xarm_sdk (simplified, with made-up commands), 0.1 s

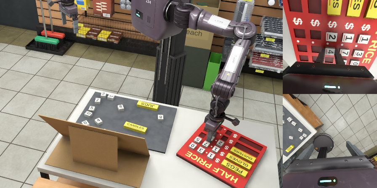R 462 -202 331, 0 0 -100, 0 -100 0, 110. L 214 615 33, -1 -1 -100, 97 23 -1, 31. Base. Camera 1156 1171 1084, -52 -59 -62, -77 63 5
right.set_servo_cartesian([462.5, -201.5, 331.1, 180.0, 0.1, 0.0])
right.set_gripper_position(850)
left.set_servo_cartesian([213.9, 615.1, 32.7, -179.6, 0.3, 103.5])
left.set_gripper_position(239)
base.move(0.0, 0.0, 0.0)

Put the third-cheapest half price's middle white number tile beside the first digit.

right.set_servo_cartesian([462.5, -201.3, 331.2, 180.0, 0.1, 0.0])
left.set_servo_cartesian([213.8, 615.7, 32.6, -180.1, -0.2, 103.5])
left.set_gripper_position(358)
